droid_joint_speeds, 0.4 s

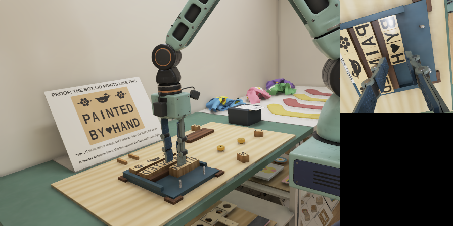R joints -27 24 1 116 -1 40 118, 409 198 78, 0 0 -100, -100 0 0, 37. Torso joints 294. Base. Camera -134 728 379, 70 -68 -22, -71 -70 -8

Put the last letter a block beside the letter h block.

[0.39, 0.05, -0.06, -0.13, 0.04, 0.07, -0.50, 0.66, 0.000, 0.000, 0.000, 0.000]
